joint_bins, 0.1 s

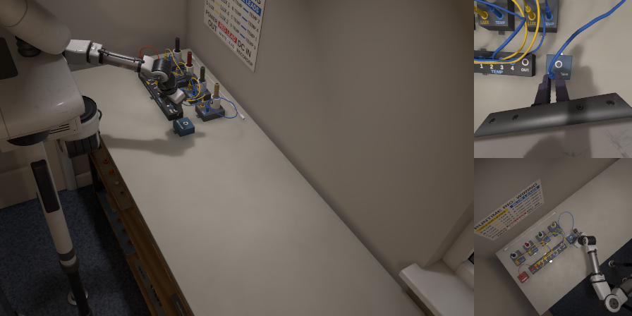R joints -92 104 93 124 -83 -66 -52, 666 221 964, 35 10 -93, 28 -96 0, 10. Torso joints 663. Base. Camera 81 -1036 2047, 42 59 -69, 86 -50 10

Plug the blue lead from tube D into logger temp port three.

114 121 129 129 135 140 148 1 128 128 128 128
